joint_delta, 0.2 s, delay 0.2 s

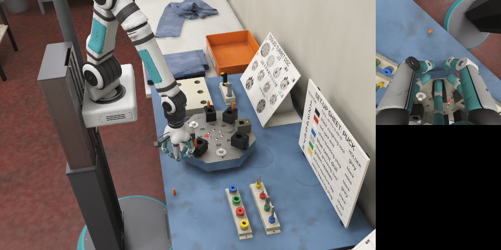R joints 44 15 140 1 26 -119, 305 -230 156, 0 1 -100, 27 96 1, 35, tips 0 -25 147, 24 -8 147, 15 21 147, -15 21 147, -24 -8 147. Torso joints 818. Base. Camera 245 -1310 1192, 7 77 -64, 99 -15 -6

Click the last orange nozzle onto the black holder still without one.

R611661444486393387501t500500500i500500500m500500500r500500500l500500500 B500500500
